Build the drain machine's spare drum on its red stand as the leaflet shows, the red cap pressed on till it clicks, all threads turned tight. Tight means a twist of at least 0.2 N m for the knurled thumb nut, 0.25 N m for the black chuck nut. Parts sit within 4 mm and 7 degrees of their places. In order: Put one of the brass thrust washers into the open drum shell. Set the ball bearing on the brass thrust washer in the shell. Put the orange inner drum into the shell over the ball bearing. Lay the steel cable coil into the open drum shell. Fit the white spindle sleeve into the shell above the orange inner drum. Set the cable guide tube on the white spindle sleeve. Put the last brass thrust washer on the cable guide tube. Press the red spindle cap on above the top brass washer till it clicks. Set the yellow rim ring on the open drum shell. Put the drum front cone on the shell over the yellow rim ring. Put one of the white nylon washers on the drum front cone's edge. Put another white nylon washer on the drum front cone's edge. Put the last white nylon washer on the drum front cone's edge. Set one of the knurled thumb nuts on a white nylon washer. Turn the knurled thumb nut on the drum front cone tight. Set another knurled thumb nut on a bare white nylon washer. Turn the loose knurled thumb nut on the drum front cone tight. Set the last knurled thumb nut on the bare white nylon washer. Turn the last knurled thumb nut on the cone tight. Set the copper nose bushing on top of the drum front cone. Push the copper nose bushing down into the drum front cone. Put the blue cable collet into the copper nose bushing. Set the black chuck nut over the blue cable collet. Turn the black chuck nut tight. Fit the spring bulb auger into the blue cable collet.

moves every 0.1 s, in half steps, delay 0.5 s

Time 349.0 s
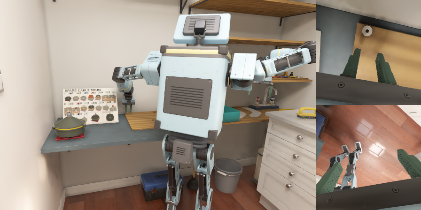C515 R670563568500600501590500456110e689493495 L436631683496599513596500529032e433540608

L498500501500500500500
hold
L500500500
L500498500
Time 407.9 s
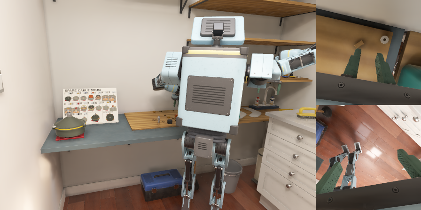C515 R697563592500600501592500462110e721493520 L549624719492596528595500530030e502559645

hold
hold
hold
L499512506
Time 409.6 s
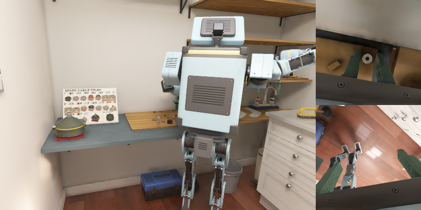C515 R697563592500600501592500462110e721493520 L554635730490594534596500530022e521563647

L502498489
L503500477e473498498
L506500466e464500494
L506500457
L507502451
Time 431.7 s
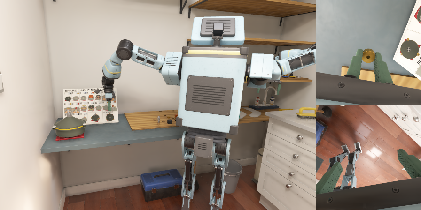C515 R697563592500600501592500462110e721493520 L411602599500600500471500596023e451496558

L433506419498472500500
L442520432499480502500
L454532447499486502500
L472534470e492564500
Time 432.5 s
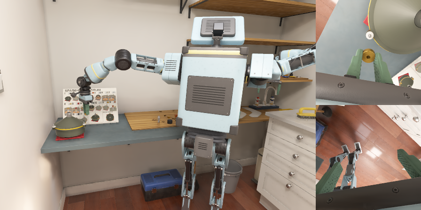C515 R697563592500600501592500462110e721493520 L382601563500600500432500573023e449512548

hold
L500500500
L500504502
L503506505
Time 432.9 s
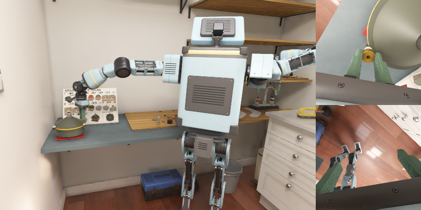C515 R697563592500600501592500462110e721493520 L378608559500600500429500571023e448521548

L506508507
L505508505
L503510505
L503510503
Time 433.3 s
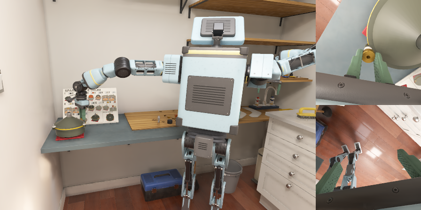C515 R697563592500600501592500462110e721493520 L378607559500600500429500571023e448521548

L500510502
L500508500
L500508500
L500510500
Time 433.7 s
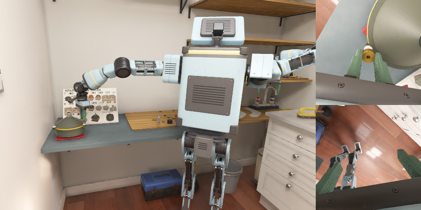C515 R697563592500600501592500462110e721493520 L379609560500600500429500571023e448522548

L500510502
L500508500
L500508500
L500508500
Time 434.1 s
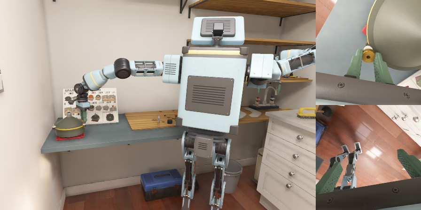C515 R697563592500600501592500462110e721493520 L379611560500600500429500571023e448523548

hold
L500500500
hold
hold
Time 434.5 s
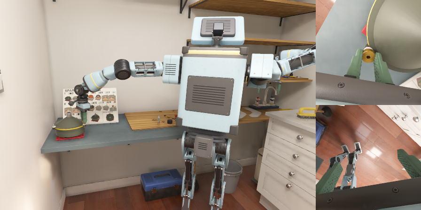C515 R697563592500600501592500462110e721493520 L379613561500600500429500571023e448525549

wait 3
L500502502500542500500
L500502502500584498500
L500502502501602498500
L500504502501604498500
L499504502500604498500e501510498
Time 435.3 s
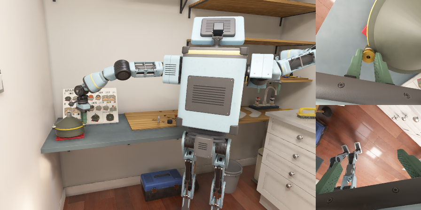C515 R697563592500600501592500462110e721493520 L379614560500600500429500571023e448525549

L499504502500598500500
L499502502502576500500
L499502502500550498500
L499502502500536500500
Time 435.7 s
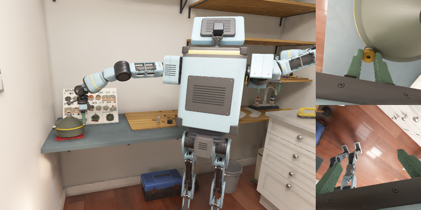C515 R697563592500600501592500462110e721493520 L379614560500600500471500596023e448527547

L499502502502534500500
L499502502502534500500
L499502502500540500500
L499504502500562500500e500502502
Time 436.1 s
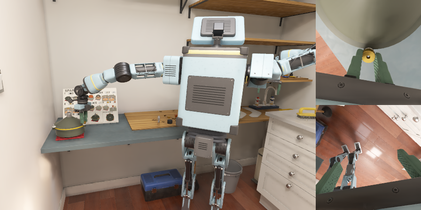C515 R698563592500600501592500462110e721492520 L379614560500600500538500593023e449529546

L499504502502584500500
L499504502502572500500
L499504502502548500500
L499502504500538500500
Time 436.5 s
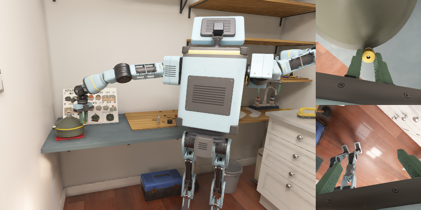C515 R698563592500600501592500462110e721492520 L379614560500600500561500579023e449530545

L499502504500536500500
L499502504501534498500
L499502504501538498500
L499502504500562500500
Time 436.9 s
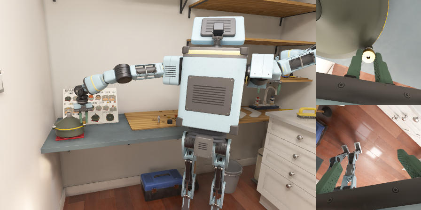C515 R698563592500600501592500462110e721493520 L379614560500600500591500541023e449531545

L499502504502588500500e500504500
L499502504501602498500
L499502504500604498500
L499502504500604500500
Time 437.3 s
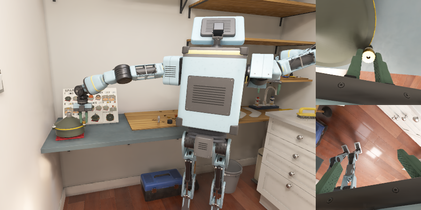C515 R697563592500600501592500462110e721493520 L379614560500600500599500515023e449531544

L499502504502600500500
L499502504501574498500
L499502504500550500500e497500503
L499502504500538500500
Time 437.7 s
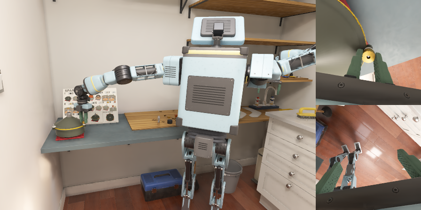C515 R698563592500600501592500462110e721493520 L379614560500600500591500458023e450532544

L499502504500534500500
L499502504500534500500
L499502504500524500510
L501502504500474500500
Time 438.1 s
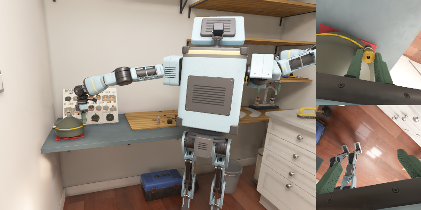C515 R697563592500600501592500462110e721493520 L379614560500600500544500410023e450534544

L500500502500424500500
L500498498500424500500
L500498498500448500500e497492505
L500500500500460500500
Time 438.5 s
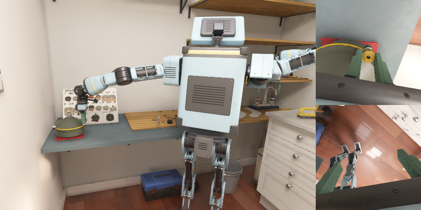C515 R697563592500600501592500462110e721493520 L379614560500600500519500402023e450534543

L500500500500462500500
L500500500500464500500
L500500498500458500500
L500500498500432500500
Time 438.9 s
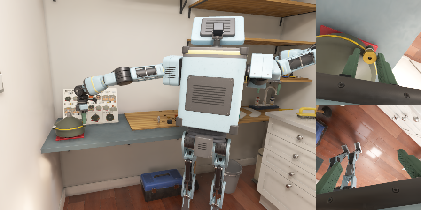C515 R697563592500600501592500462110e721493520 L379614561500600500552500415033e450534544

L500500500499406502500
L500500500499392502500e497486505
L502500500500388500500
L500500500500388500500
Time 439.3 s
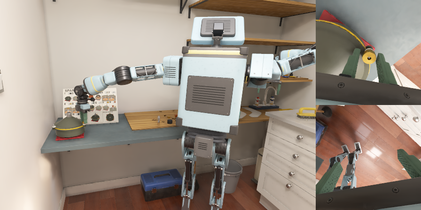C515 R697563592500600501592500462110e721493520 L379614561500600500574500433033e450533544

L500500500500388500500
L500500500500386502500
L500500500500386502500e497486505
L500500500500388500500
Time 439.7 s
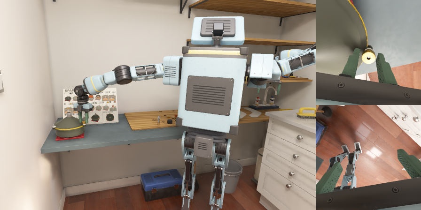C515 R697563592500600501592500462110e721493520 L379614560500600500599500490033e450532544

L500498500500390500500
L500500500500388500500
L500500500500388500500
L500500500500388502500e496486507
